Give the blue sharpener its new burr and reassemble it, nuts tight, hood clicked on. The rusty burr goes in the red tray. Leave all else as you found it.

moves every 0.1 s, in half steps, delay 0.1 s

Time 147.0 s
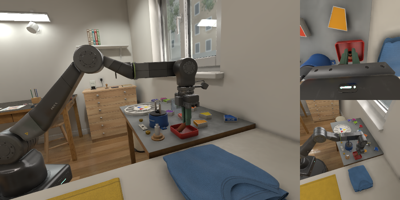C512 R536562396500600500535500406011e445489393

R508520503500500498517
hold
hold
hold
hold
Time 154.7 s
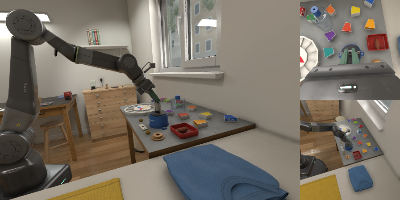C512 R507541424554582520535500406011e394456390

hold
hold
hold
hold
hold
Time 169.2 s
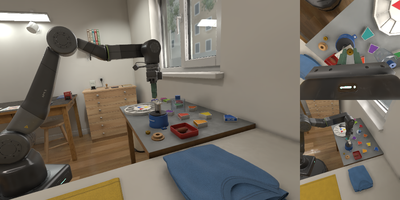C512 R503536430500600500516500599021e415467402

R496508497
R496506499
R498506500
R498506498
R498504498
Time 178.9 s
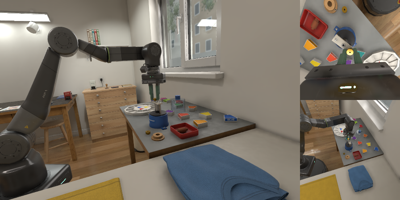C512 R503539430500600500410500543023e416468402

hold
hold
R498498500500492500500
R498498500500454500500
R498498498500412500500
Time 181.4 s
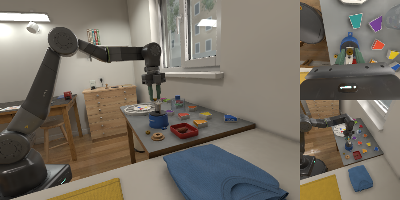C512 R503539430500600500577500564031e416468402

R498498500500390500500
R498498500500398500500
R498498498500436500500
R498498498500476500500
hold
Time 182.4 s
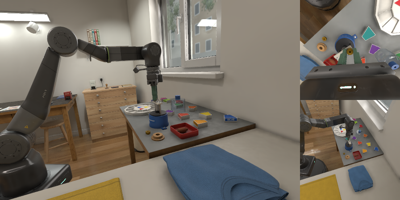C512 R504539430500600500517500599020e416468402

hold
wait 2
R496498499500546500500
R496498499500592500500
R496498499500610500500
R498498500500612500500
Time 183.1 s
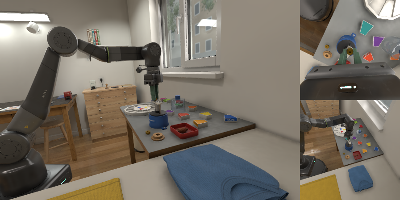C512 R504539430500600500565500576020e415468402

R498498500500612500500
R498498500502610500500
R498498500502610500500
R498498500500610500500
R498498500500610500500
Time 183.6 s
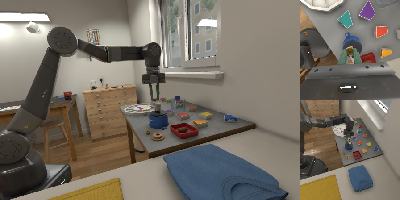C512 R503539430500600500596500472020e416468402

R498498500500612498500
R498498500500612498500
R498498500500610500500
R498498500500610500500
R498498500500610498500
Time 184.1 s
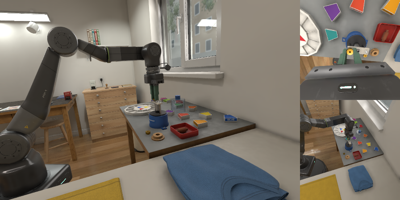C512 R503539430500600500524500403020e416468402

R498498500500610498500
R498498500500610500500
R498498498500610500500
R498498498500610500500
R498498498500610498500
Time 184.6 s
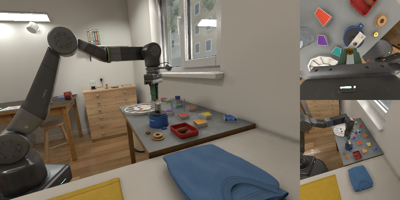C512 R503539430500600500436500423020e416468402

R498498498500610498500
R498498498500610498500
R498498498502610498500
R498498498500610498500
R498498498500604500512
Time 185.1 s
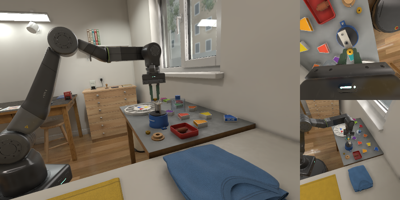C512 R503539430500600500401500516020e416468402

R498498498500564500500
R498498498500522500500
hold
hold
hold
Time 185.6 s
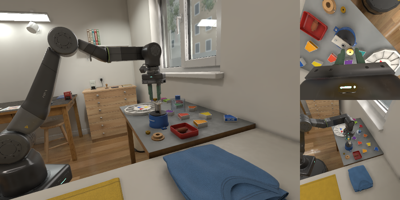C512 R503539430500600500410500543032e416468402

R498498500500492498500
R498498500500454498500
R496498497500412500500
R498498498500394500500
R498498498500390500500
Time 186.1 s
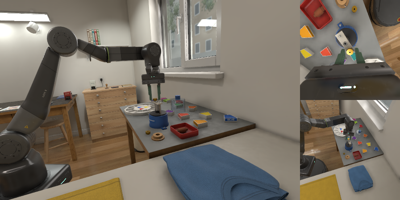C512 R503539430500600500400500490032e416468402

R498498500500390500500
R498498500500390500500
R498498498500390500500
R498498498500390500500
R498498498500390500500
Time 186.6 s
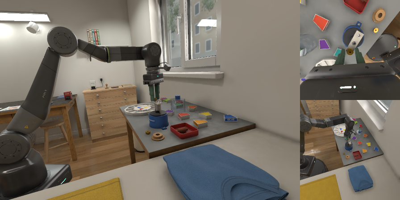C512 R503539430500600500458500409032e416468402

R496498499500390500500
R496498499500390500500
R498498498500390500500
R498498498500390498500
R498500498500390498500
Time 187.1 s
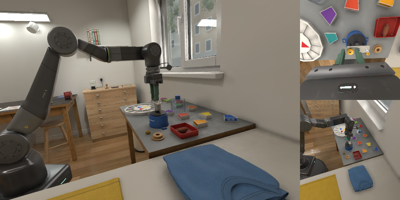C512 R503539430500600500557500418032e416468402

R498498500498390500500
R498498500498390500500
R498498498500390500500
R498498498500390500500
R498498498500390500500
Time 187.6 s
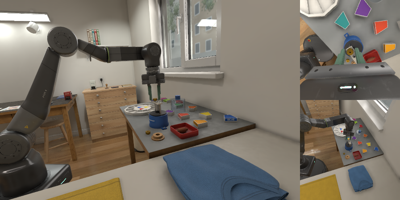C512 R503539430500600500600500508032e416468402

R498498500500390500500
R498498498500390500500
R498498498500390500500
R498498498500390500500
R498498498500398500500
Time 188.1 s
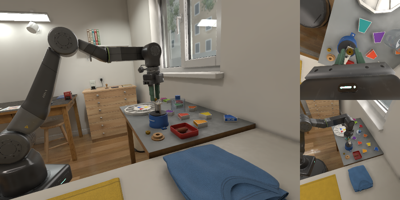C512 R503539430500600500535500594032e416468402

R498498500500436498500
hold
R496498497500496500500
R498498498500500500469
R498498498
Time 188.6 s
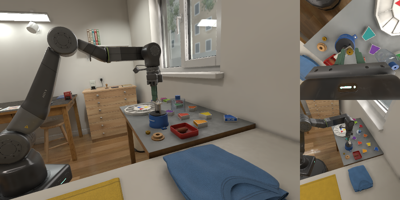C512 R503539430500600500517500599032e416468402

hold
hold
hold
hold
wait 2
R498498500500546500500
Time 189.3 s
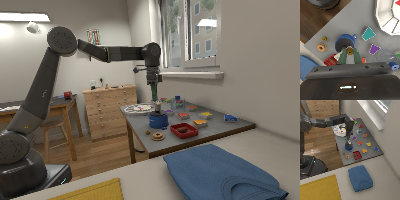C512 R503539430501600500517500599021e415468402

R498498500502592500500
R498498500502608500500
R498498498502610500500
R498498498502612500500
R498498498500610500500
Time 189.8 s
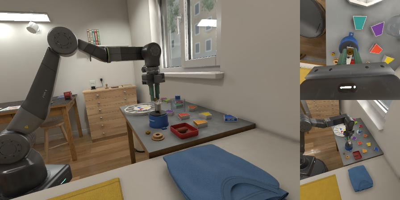C512 R503539430500600500591500542021e416468402

R498498498500610500500
R498498500500610500500
R498498500500610500500
R498498498500610498500
R498498498500612498500
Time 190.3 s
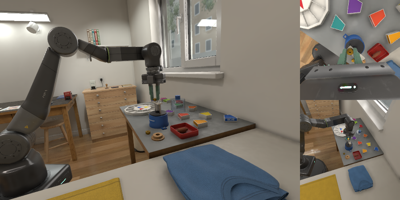C512 R503539430500600500576500435021e416468402

R498498498500612500500
R498498498500610500500
R498498500500610500500
R498498500500610500500
R498498500500610500500
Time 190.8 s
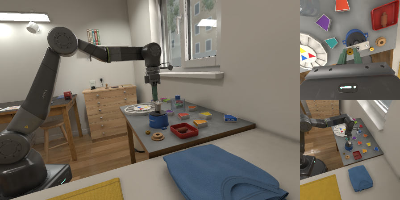C512 R503539430500600500492500400021e416468402

R498498500500610500500
R498498498500606500500
R498498498500586500500
R498498500500566500500
R498498500500556500500
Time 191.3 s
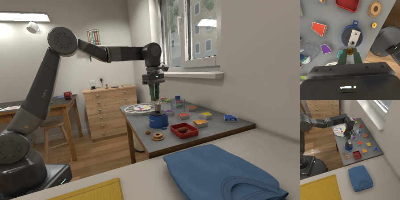C512 R503539430500600500419500441020e416468402

R498498500500552498500
R498498500500554498500
R498498500500550500500
R498498498500532500500
hold
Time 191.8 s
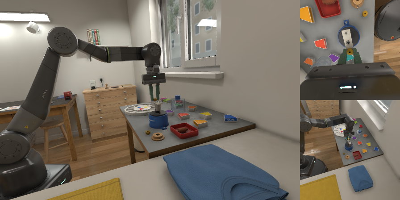C512 R503539430500600500402500479020e416468402

hold
R498498498500502500515
hold
hold
hold
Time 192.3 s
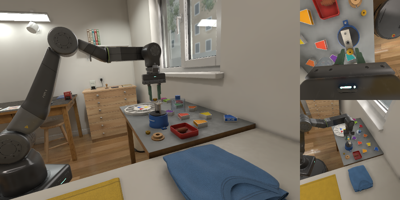C512 R503539430500600500402500480035e416468402

hold
hold
R496478499
R495458493500498500500
R487456467502488498500
R479472440502474500506
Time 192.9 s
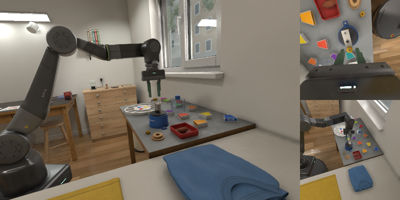C512 R502533427500600500403500476035e414466400

R469500414500454500500
R464532399498438500500
R465560403500432500500
R471580418500432500500
R479594440498436500500
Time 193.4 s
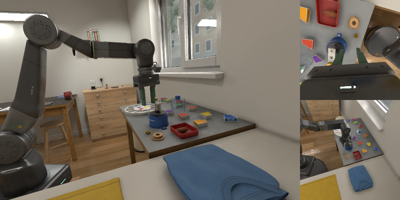C512 R494544403500600501429501429041e406460390

R486594461498444500500
R491574482500464500500
R495548493500484500500
R496524497
R498508500
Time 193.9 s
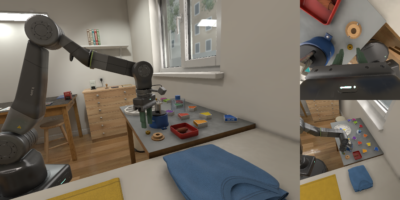C512 R492562398500600500453500412041e410462389

hold
hold
hold
R498510498500498500500
R498522498
R498526500
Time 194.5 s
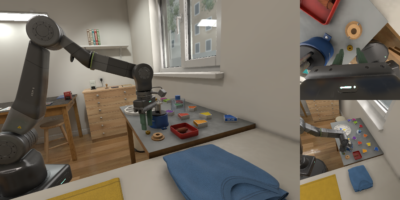C512 R492564398500600500453500412041e411462390

R498522500
R498518500
R498514500
R498508500
hold
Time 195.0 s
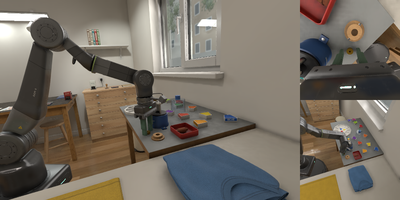C512 R492569398500600500453500412041e413464390

hold
R498498500500500500460
hold
hold
hold
hold
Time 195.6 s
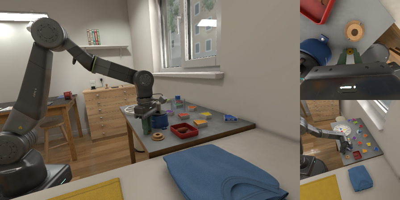C512 R492569398500600500453500412021e413464390

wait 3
R498478498500498500500
R500454500500492500500
R500426502500468500500
R501410504500442500500
R503406507500422500500
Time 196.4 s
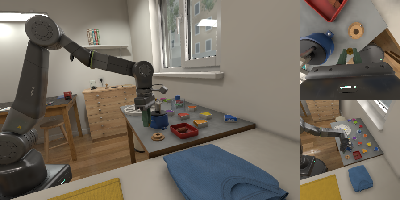C512 R493552399500600500483500401021e408461389

R507412507500408500500
R509416510500404500500
R508416511500404500500
R510416514500404500500
R512418516500402500500
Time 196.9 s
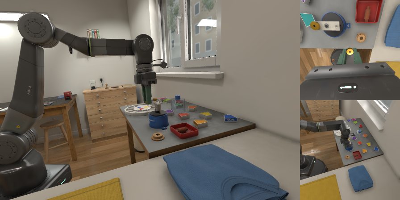C512 R496531401500600500560500420021e405460389

R513420518500402500500
R515420521500404500500
R518420523500404500500
R522424526500404500500
R525442530500412500500
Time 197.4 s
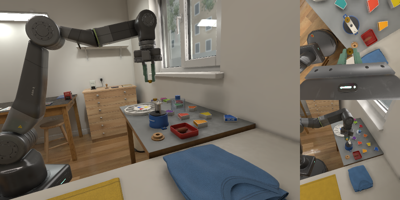C512 R502508409500600500600500507021e410463392

R529464535500420500500
R527504533500422500500
R520542526500418498500
R514568516502412498500
R507578509500408500500
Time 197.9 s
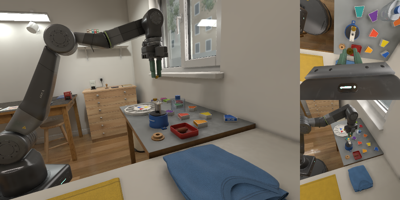C512 R508516416500600500565500576021e417467397

R505586505500416500500
R501588504500430498500
R500570500500456498500
R498544500500480500500
R498520498
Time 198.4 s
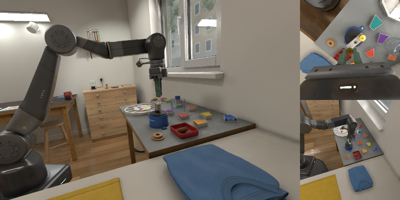C512 R508534417500600500526500597021e418468397

R498506498
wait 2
R498500500
R498504500
R498508498
R498510498
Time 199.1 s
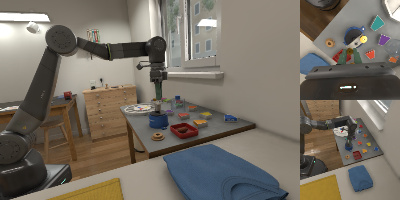C512 R508536417500600500526500597021e418468397

R498510498
R498510500
R498506500
hold
R498500500
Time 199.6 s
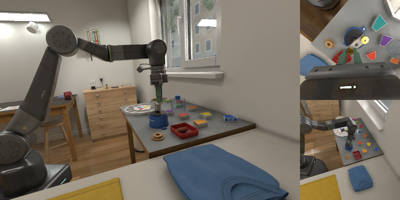C512 R509539416500600500526500597021e419468398

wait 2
R498500500502546498500
R498500500502592498500
R498500500500608500500
R498500500502610500500
R498500500502610500500
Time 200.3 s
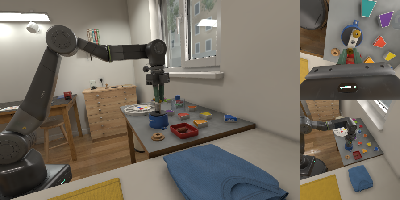C512 R508539416500600500585500553021e418468397

R498500500500610500500
R498500500500610500500
R498500500502610500500
R498500500500610500500
R498500500500610500500
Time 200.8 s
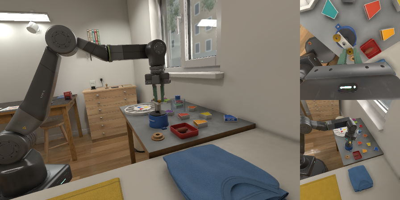C512 R508539416500600500589500454021e418468397

R498500502500610500500
R498500502502610500500
R498500500502610498500
R498500500500612498500
R500500500500612500500
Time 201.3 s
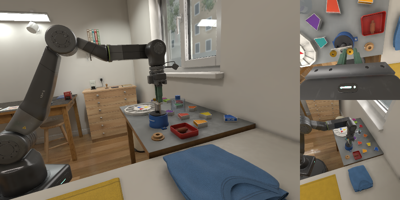C512 R508539417500600500494500400021e418468397

R500500500500610500500
R500500500500610500500
R500500500500610500500
R500500500500610500500
R500500500500610500500
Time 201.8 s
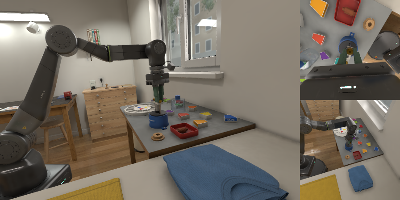C512 R508539417500600500416500445021e418468398

R500500500500610500500
R498500498500610500500
R498500498500610500500
R498500498500602500511
R498500498500564500500
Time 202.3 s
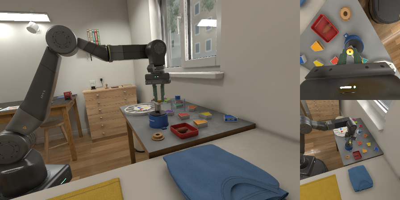C512 R508539417500600500409500542021e418468398

R498500500500524500500
hold
R498498498500492500500
R496496497500452498500
R496496497500412498500
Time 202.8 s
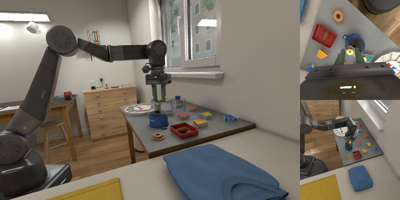C512 R508539417500600500408500538032e418468397

R496496497500394500500
R498498498500390500500
R500498498500390500500
R498498500500390500500
R498498500500390500500
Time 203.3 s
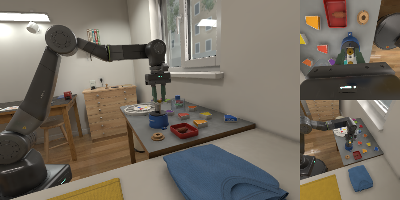C512 R508539417500600500419500441032e418468397

R498498500500390500500
R498498498500390500500
R498498498500390500500
R498498498500390498500
R498498500500390498500
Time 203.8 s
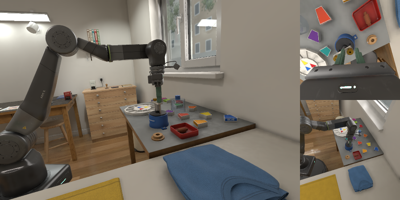C512 R508539417500600501510501400032e418468397

R498498500498390500500
R498498500498390500500
R498500498500390500500
R496498497500390500500
R498498498500390500500
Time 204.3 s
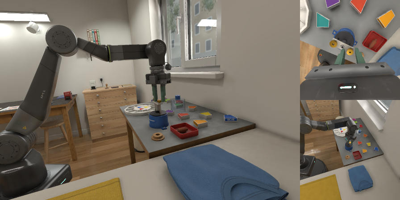C512 R508539417500600500591500458032e418468397

R498498500500390500500
R498498500500390500500
R498498500500390498500
R498498498500390498500
R498498498500390500500
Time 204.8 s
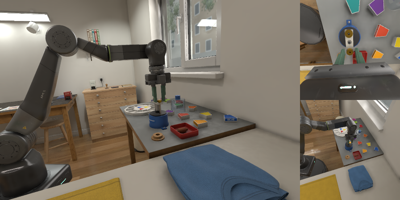C512 R508539417500600500582500557032e418468397

R498498498500390500500
R498498500500398500500
R498498500500436500500
R498500500500476500500
R498498498
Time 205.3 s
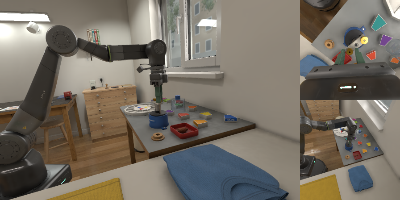C512 R508539417500600500525500597032e419468398

R498498498500500498469
hold
hold
hold
R498498500
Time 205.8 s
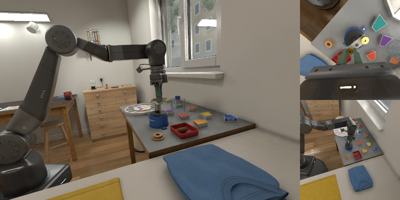C512 R508539416501600500525500597021e418468397

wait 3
R498498500502548500500
R498498500502594500500
R498498500502608500500
R498498500502608500500
R498498500502610500500
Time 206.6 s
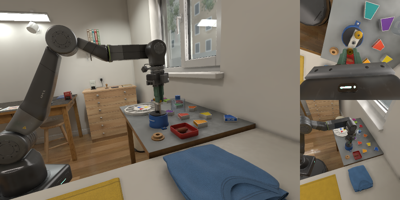C512 R508539416500600500579500562021e418468397

R498498500500606500500
R498498500500580500500
R498498500500552500500
R498498500500538500500
R498498500500536500500
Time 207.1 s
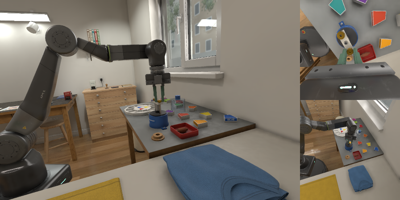C512 R508539416500600500600500491021e418468397

R498498500500536500500
R498498500500542500500
R498498500502568500500
R498498500502594500500
R498498500500606500500
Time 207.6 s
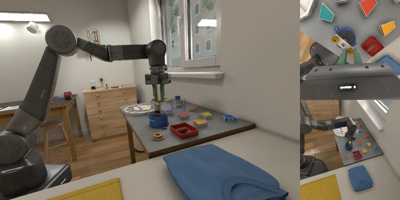C512 R508539416500600500577500436021e418468397

R498498500500610500500
R498498500502610500500
R500498500502610500500
R500498500502610500500
R500498500502610500500
